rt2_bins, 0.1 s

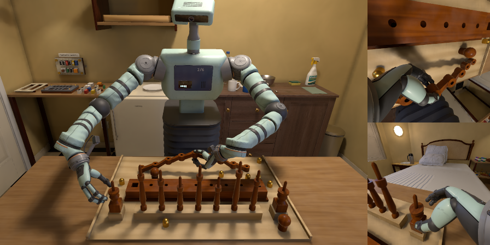R 641 -297 114, 0 71 -71, 100 0 0, 50, tips 13 8 104, 20 71 105, 5 71 105. L 401 0 88, -71 -71 -7, -12 3 99, 21, tips 13 -20 104, 19 -55 105, 5 -52 105. Base. Camera 1186 -63 611, -91 1 -42, 1 100 1

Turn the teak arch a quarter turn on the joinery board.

0 128 128 128 128 128 128 95 128 128 128 128 128 128 128 128 128 128 128 128 128 128 128 173 128 131 128 128 125 128 128 124 128 128 128 128
